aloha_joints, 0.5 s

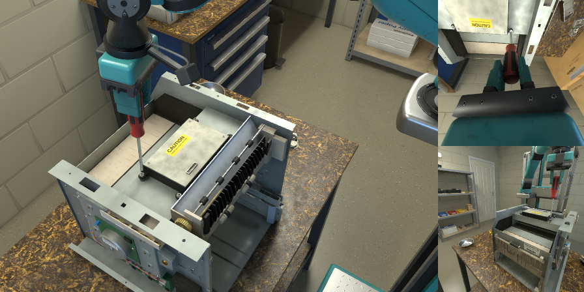R joints -44 48 53 0 75 -153, 673 319 502, 6 5 -100, -29 96 3, 27. Torso joints 903. Camera 278 664 941, 38 -57 -73, -83 -55 0
[-0.760, 0.833, 0.925, 0.006, 1.304, -2.678, 0.28, 0.903]

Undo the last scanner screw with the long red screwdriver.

[-0.782, 0.798, 0.944, 0.010, 1.341, -1.584, 0.18, 0.904]
